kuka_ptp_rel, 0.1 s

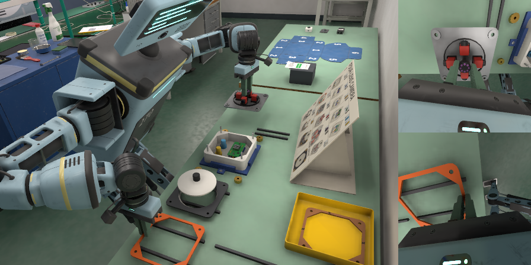R joints 119 103 -95 142 -96 84 -47, 285 -412 27, 0 1 -100, -100 7 0, 6. L joints 121 63 -74 129 99 -102 49, 399 273 131, 0 0 -100, -31 -95 0, 27. Torso joints 336. Base. Camera 668 -869 700, -33 77 -55, 93 35 -7

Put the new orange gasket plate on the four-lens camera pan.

R: PTP_REL {A1 0.61, A2 -0.33, A3 1.49, A4 0.11, A5 1.55, A6 1.40, A7 0.37}
R: GRIP(0.0)
L: GRIP(0.3)
